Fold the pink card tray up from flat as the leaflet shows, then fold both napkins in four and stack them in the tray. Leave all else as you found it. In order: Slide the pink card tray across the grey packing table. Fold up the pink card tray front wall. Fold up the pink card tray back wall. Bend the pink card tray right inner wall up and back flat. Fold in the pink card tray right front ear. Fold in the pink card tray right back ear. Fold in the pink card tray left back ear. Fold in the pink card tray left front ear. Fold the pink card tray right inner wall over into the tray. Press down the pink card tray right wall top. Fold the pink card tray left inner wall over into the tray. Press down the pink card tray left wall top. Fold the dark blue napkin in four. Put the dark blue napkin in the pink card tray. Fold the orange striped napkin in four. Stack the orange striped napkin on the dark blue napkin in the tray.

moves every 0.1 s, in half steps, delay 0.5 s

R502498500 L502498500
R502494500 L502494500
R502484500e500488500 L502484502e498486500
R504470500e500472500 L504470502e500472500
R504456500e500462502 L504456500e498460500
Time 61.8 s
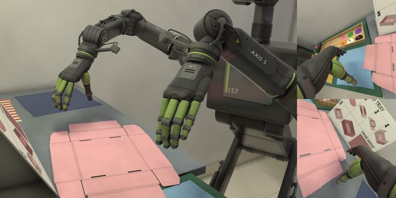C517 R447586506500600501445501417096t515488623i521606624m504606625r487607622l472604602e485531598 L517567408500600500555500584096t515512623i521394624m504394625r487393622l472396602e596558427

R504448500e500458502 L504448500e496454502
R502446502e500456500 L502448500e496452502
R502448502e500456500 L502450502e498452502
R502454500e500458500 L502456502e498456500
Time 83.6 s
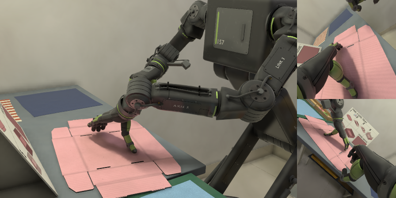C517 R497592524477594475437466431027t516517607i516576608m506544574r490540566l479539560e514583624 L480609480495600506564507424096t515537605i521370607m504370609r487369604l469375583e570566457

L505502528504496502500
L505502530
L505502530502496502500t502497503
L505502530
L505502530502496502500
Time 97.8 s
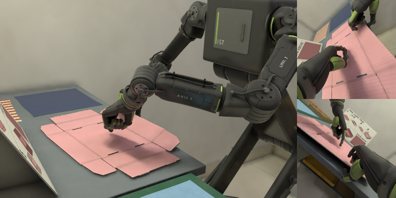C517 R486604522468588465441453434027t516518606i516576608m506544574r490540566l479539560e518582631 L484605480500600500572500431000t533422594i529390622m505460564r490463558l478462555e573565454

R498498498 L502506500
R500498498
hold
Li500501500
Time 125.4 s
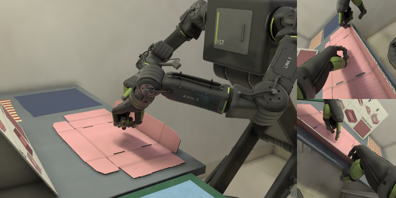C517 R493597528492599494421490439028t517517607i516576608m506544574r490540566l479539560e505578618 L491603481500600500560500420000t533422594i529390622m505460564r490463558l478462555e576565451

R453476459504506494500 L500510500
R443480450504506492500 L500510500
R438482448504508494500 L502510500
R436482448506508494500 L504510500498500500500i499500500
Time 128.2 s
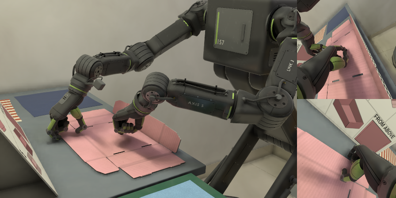C517 R443608487510599506417512446028t517517607i516576608m506544574r490540566l479539560e495560564 L491607481498600502569503427000t533422594i529390621m505460564r490463558l478462555e580568451

R500500502
R502502502
R506502504
R508498506
R506498508
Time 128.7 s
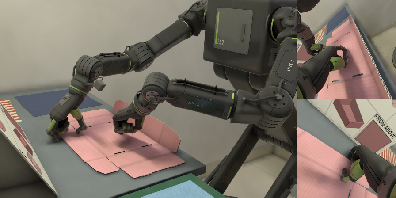C517 R443608487510599506417512446028t517517607i516576608m506544574r490540566l479539560e495560565 L491607481498600502569503427000t533422594i529390621m505460564r490463558l478462555e580568451

R506498506
R506500504
R506500504
Li497504502
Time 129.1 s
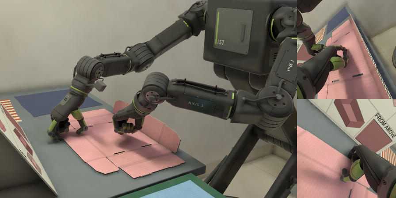C517 R444609487510599506417512446028t517517607i516576608m506544574r490540566l479539560e495560565 L491607481498600502569503427000t533422594i529390621m505460564r490463558l478462555e580568451

hold
Ri500497499
Ri500496499
Li498503501
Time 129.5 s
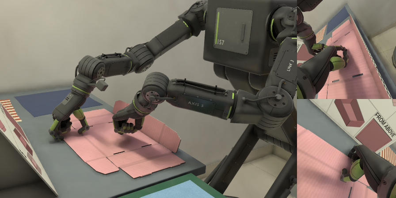C517 R445609488510599506417512446029t517517607i516578608m506544574r490540566l479539560e495562567 L491607481498600502569503427000t533422594i529390621m505460564r490463558l478462555e580568451

R502500502i501495499
R502502502
R502502504i501495499
R506502504i501495499
Ri500494499
hold
Li498503501
Ri501493499
hold
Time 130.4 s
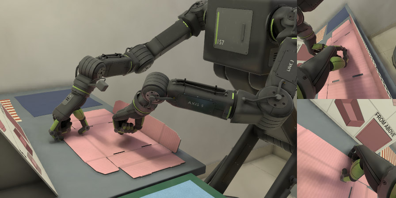C517 R445609488510599506417512446029t517517607i516578608m506544574r490540566l479539560e495562567 L491607481498600502569503427000t533422594i529390622m505460564r490463558l478462555e580568451

R504500504i501492499
R504496504
R504494502
R504492502i501493498
R506492502i501493498
R506492502
R506490502
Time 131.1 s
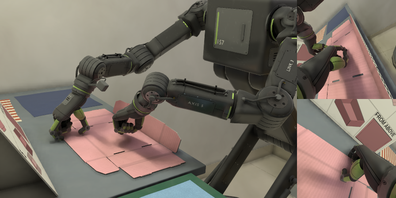C517 R445609488510599506417511446029t517517607i516577608m506544574r490540566l479539560e495562567 L491607481498600502569503427000t533422594i529390621m505460564r490463558l478462555e580568451

R506488502
R506486502 Li496503501
R504486502i501493497
R502488502i500503501 Li496504501
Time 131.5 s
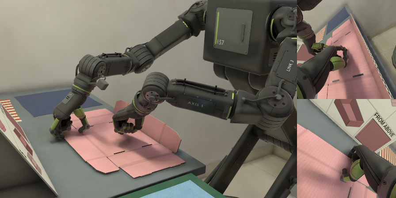C517 R445608488510599506417512446028t517517607i516577608m506544574r490540566l479539560e495562567 L491607481498600502568503427000t533422594i529390621m505460564r490463558l478462555e580568451

R502488502i499506502
R502490502
R502490502
Li497505502
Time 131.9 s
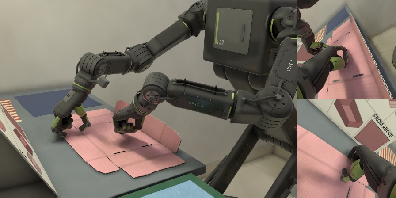C517 R446606489510599506417512446025t517517607i517571606m506544574r490540566l479539560e495562568 L491607481498600502568503427000t533422594i530390621m505460564r490463558l478462555e580568451

hold
Li497506502
Li497505502
hold
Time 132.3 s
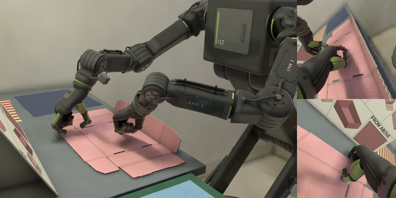C517 R447604489510599506417512446027t517517607i516575608m506544574r490540566l479539560e494561568 L491608481498600502568503427000t533422594i529390621m505460564r490463558l478462555e580568451

L502506498i497506502
L502504498i497505502
L504504500
L510504502i497505502
L516504506
L518504509
R502496502 L520504511
L522506511
